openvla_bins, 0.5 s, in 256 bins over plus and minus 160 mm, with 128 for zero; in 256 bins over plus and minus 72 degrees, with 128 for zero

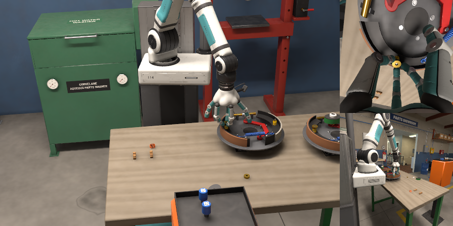R 229 33 1794, 6 88 47, -34 46 -82, 21, tips 0 -18 146, 89 -29 145, 12 15 146, -10 15 146, -89 -29 145. Base. Camera 1006, -4 -88 -48

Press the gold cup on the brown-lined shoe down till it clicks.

128 121 124 129 128 130 42 128 126 128 141 124 120 129 129 128 128 129 128 115 124 120 128 128 128
